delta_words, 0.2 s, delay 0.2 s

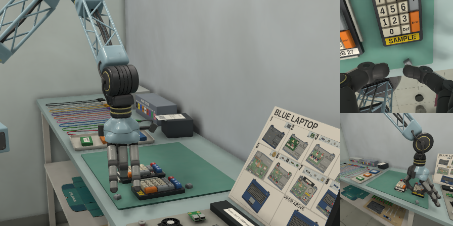R -139 496 1289, 0 100 0, 16 0 -99, 22, tips 0 -24 158, 30 122 159, 0 21 160, -30 124 157. Camera 561, 0 24 97, 100 1 0

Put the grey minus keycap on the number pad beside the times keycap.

R left 10 down 13 near 24 cw 39 open 1t500500500i500503497m500500500r500500500
